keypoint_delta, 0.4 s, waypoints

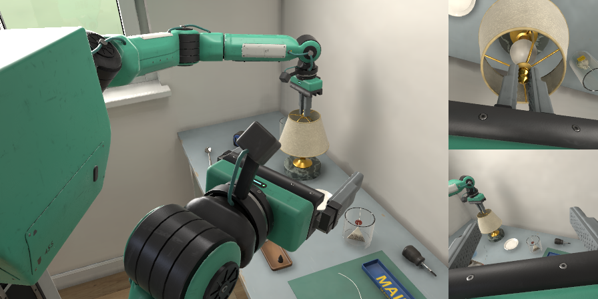R 78 252 365, 62 12 78, 77 10 -63, 110. L 224 550 1095, 0 100 -1, -41 1 91, 13. Base. Camera 786, -4 53 85, 100 8 0

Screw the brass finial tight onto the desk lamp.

R500500500500500500500500500 L499500500485500536517499463 B500500500
